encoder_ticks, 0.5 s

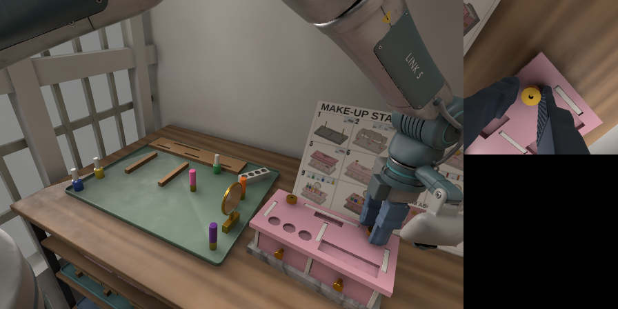R joints 39 61 65 0 54 -158, 574 -445 109, 0 0 -100, -88 -48 0, 31. Torso joints 298. Base. Camera 111 -376 483, 75 44 -49, 52 -85 4
2495,2744,2787,2050,2658,250,31,298,0,0,2048

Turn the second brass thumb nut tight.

2493,2742,2793,2047,2653,330,17,298,0,0,2048
